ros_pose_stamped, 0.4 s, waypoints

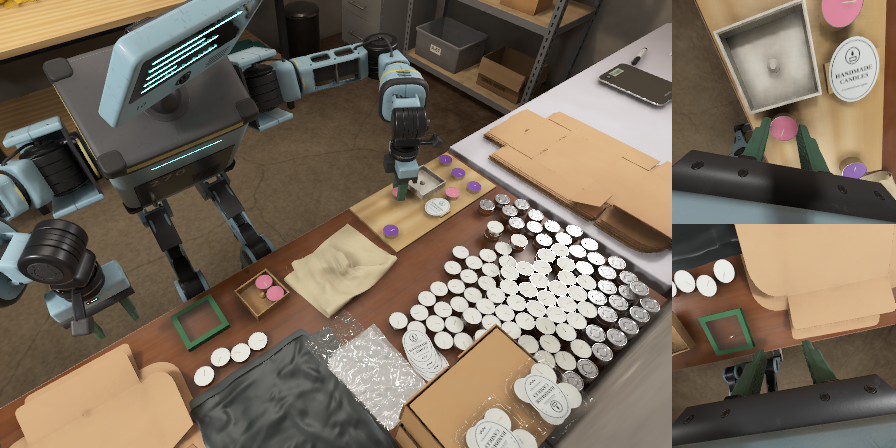R 464 -275 121, 0 -1 -100, 1 -100 1, 50. L 459 421 29, 0 0 -100, 87 -48 0, 36. Base. Camera 988 -159 789, -53 38 -76, 60 80 -2
right_pose: {position: {x: 0.4644, y: -0.2746, z: 0.1213}, orientation: {x: 1.000, y: 0.004, z: -0.001, w: 0.003}}
right_gripper: {position: 0.0502}
left_pose: {position: {x: 0.4587, y: 0.4212, z: 0.0286}, orientation: {x: -0.861, y: -0.508, z: 0.001, w: 0.002}}
left_gripper: {position: 0.0362}
base: {forward: 0.0000, left: 0.0000, turn_left: 0.000}

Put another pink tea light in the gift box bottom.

right_pose: {position: {x: 0.4645, y: -0.2744, z: 0.1211}, orientation: {x: 1.000, y: 0.004, z: -0.001, w: 0.003}}
left_pose: {position: {x: 0.4603, y: 0.4106, z: 0.0632}, orientation: {x: -0.862, y: -0.507, z: 0.001, w: 0.002}}
left_gripper: {position: 0.0320}
